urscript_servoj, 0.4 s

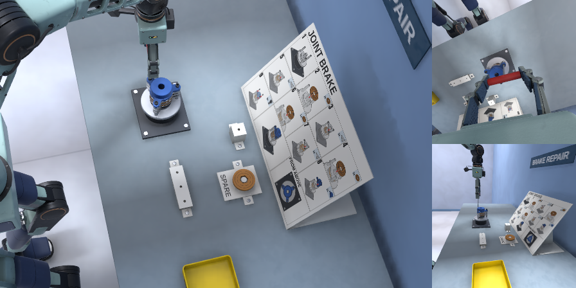R joints -14 21 15 98 -6 61 36, 468 209 1038, 1 1 -100, 11 99 1, 78. Torso joints 353. Base. Camera 278 -641 2384, 19 39 -90, 96 -25 9
servoj([-0.2385, 0.3669, 0.2583, 1.7061, -0.1013, 1.0697, 0.6347])
rq_move(111)
set_torso([0.353])
set_base([0.000, 0.000, 0.0000])

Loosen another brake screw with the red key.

servoj([-0.1195, 0.3900, 0.4198, 1.7016, -0.1700, 1.0776, -0.2034])
rq_move(129)
